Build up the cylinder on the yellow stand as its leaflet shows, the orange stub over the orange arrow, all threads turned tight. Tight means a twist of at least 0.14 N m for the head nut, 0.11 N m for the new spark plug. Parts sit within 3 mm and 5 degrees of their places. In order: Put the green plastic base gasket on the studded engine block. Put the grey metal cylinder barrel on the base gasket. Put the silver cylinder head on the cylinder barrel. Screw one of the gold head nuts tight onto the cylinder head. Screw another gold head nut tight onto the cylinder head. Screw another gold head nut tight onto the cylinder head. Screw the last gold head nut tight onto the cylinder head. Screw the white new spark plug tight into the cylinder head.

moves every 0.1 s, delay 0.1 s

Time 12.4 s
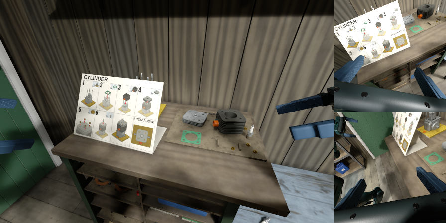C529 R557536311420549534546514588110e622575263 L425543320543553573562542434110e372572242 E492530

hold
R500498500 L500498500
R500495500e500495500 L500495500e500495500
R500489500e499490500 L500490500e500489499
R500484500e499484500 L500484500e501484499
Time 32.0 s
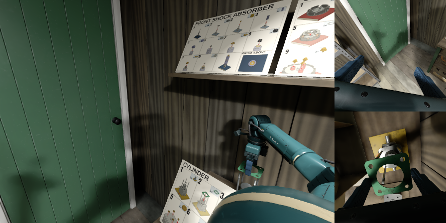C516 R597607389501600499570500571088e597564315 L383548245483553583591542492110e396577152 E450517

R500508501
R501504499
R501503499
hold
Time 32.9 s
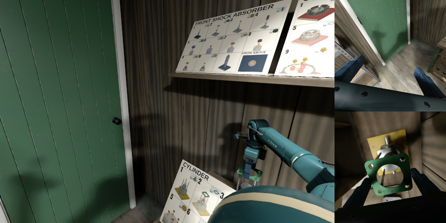C516 R597612390501600500570499571088e597565315 L383548245483553583591542492110e396577152 E450517

R501503500e498506500
R500503500
R499503500
R499503500
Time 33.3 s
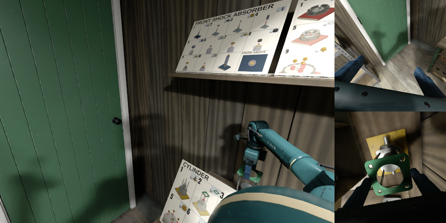C516 R597613390501600500571499571088e596567316 L383548245483553583591542492110e396577152 E450517

R500503500
R500503500
R500504500
hold
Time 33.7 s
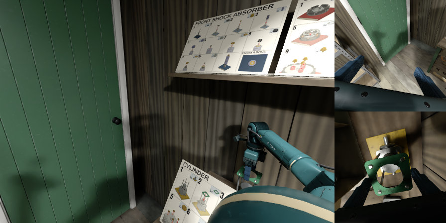C516 R597615390501600500571499571088e596567315 L383548245483553583591542492110e396577152 E450517

hold
hold
R500508500
R500517500
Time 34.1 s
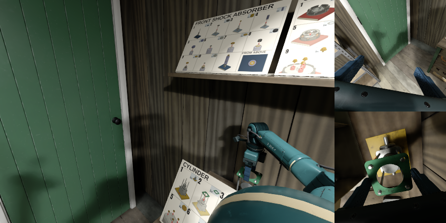C516 R597615390501600500571499571088e596567315 L383548245483553583591542492110e396577152 E450517

R500523500
R500526500
R501526500501500500500
R500524500
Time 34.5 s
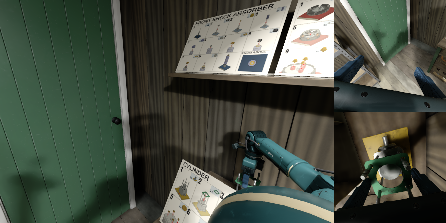C516 R597626390501600500571499571088e595569315 L383548245483553583591542492110e396577152 E450517

R500519500
R500515500
R500517500
R500520500
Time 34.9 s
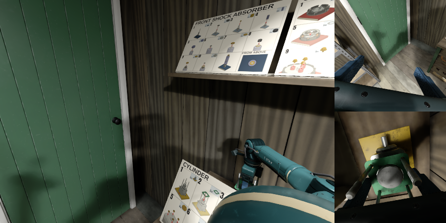C516 R597634390501600501571499571088e595572315 L383548245483553583591542492110e396577152 E450517

R500521500
R500520500
R500516500
R500511500
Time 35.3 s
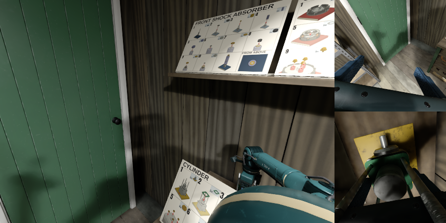C516 R597643390501600501571499571088e593574316 L383548245483553583591542492110e396577152 E450517

R500507500
R500505500
hold
hold
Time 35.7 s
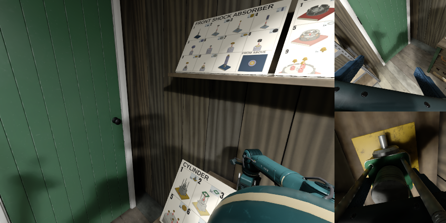C516 R597646390501600501571499571088e592575317 L383548245483553583591542492110e396577152 E450517

hold
R501502500500500500512
hold
hold
hold
